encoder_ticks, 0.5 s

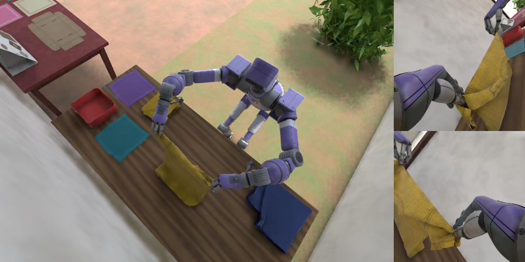R joints 120 45 -48 79 75 -58 -6, 724 -220 253, 49 16 -86, 73 47 50, 0, tips 14 42 125, 22 52 126, 1 51 125, -12 47 121. L joints 123 41 -56 70 92 -53 -27, 733 167 231, 46 -24 -85, -57 66 -49, 0, tips 14 -43 125, 23 -54 127, 4 -53 126, -13 -47 122. Torso joints 253. Base. Camera 968 188 1196, -37 -26 -89, -67 74 6
3411,2559,1503,2942,2896,1392,1977,0,14,42,125,22,52,126,1,51,125,-12,47,121,3443,2511,1414,2850,3098,1446,1742,0,14,-43,125,23,-54,127,4,-53,126,-13,-47,122,253,0,0,2048

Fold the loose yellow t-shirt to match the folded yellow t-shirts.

3357,2665,1486,3117,2946,1314,2039,0,19,78,106,19,32,115,5,40,120,-12,47,121,3419,2569,1395,2944,3173,1337,1687,0,20,-82,106,19,-31,116,5,-41,120,-13,-47,122,253,0,0,2048
